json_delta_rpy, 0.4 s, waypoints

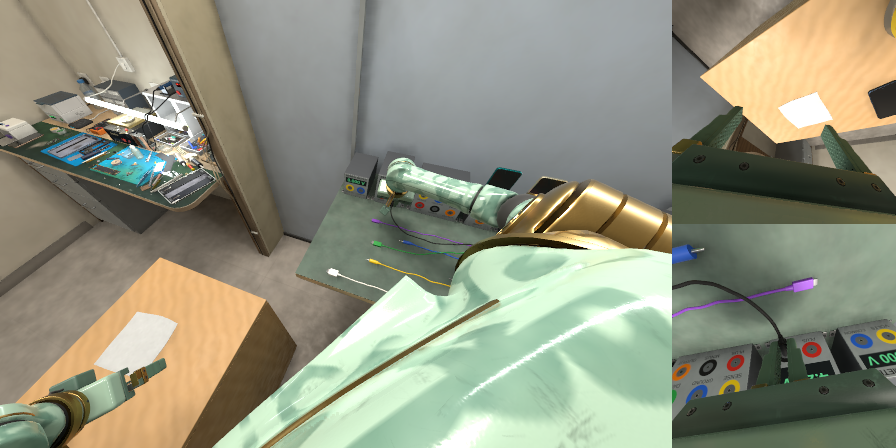R 404 -568 75, 22 -34 -91, 84 54 0, 11. L 373 239 144, 40 -9 -91, 19 98 -1, 110. Base. Head -40 51. Camera 97 -49 660, 48 -40 -78, -64 -77 0

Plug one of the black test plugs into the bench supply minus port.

{"right": {"position": {"x": 5.9, "y": -12.1, "z": -25.1}, "rotation": {"roll": 0.0, "pitch": 0.0, "yaw": -2.5}, "grip": 0.00}, "left": {"position": {"x": -0.1, "y": 0.0, "z": 0.0}}}
